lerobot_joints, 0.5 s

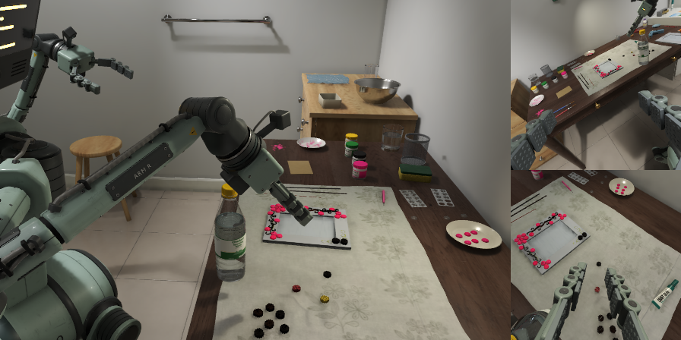R joints 85 134 -62 124 95 -71 -156, 309 -595 166, 58 -26 -77, -48 -88 -6, 31. L joints 56 39 -16 125 -78 77 -11, 448 32 268, 19 -91 -36, -98 -16 -10, 116. Torso joints 119. Camera -218 -876 517, 74 51 -43, 57 -82 1
{"right_j1.pos": 85.1, "right_j2.pos": 134.0, "right_j3.pos": -61.7, "right_j4.pos": 124.4, "right_j5.pos": 95.3, "right_j6.pos": -70.6, "right_j7.pos": -155.9, "right_grip.pos": 27, "left_j1.pos": 56.3, "left_j2.pos": 38.9, "left_j3.pos": -16.5, "left_j4.pos": 124.7, "left_j5.pos": -78.4, "left_j6.pos": 76.8, "left_j7.pos": -10.9, "left_grip.pos": 100, "t1.pos": 119.3}

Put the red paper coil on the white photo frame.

{"right_j1.pos": 82.0, "right_j2.pos": 130.9, "right_j3.pos": -74.9, "right_j4.pos": 121.1, "right_j5.pos": 93.1, "right_j6.pos": -69.5, "right_j7.pos": -165.5, "right_grip.pos": 27, "left_j1.pos": 56.5, "left_j2.pos": 38.9, "left_j3.pos": -16.5, "left_j4.pos": 124.6, "left_j5.pos": -78.4, "left_j6.pos": 76.9, "left_j7.pos": -10.8, "left_grip.pos": 100, "t1.pos": 118.3}
